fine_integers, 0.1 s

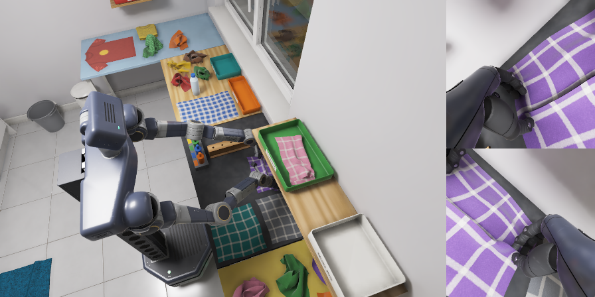R 683 -41 15, 2 1 -100, 100 7 2, 0, tips 17 42 123, 24 57 125, 5 57 124, -10 43 56, -22 42 51. L 711 155 18, -5 0 -100, -99 12 5, 41, tips 15 -19 124, 24 -75 125, 6 -75 125, -10 -40 66, -21 -39 59. Base. Camera 294 -591 1338, 12 55 -82, 95 -30 -6
68346,-4140,1487,21351,22934,310,0,1676,4203,12263,2429,5698,12478,497,5692,12420,-1002,4324,5591,-2177,4192,5095,71129,15455,1784,20545,-23230,-556,4100,1501,-1914,12429,2371,-7496,12527,646,-7532,12501,-976,-4004,6591,-2138,-3876,5935,0,0,0

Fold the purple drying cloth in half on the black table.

68291,-4120,1238,21355,22943,276,0,1934,6838,10913,2045,4276,11847,500,4274,11694,-1032,4280,5614,-2110,4111,5166,71096,15400,1376,20560,-23234,-541,4872,1524,-1500,12459,2360,-7837,12519,647,-7926,12490,-981,-3974,6578,-2083,-3955,5894,-2,1,-3
